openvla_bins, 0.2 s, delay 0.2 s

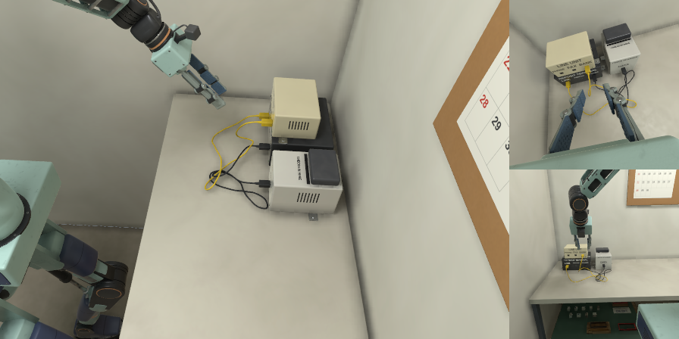R -93 -187 989, 60 52 62, 1 76 -65, 44. Base. Camera 1720, 7 -65 -76

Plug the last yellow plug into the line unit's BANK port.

124 127 125 128 128 128 81 128 128 128
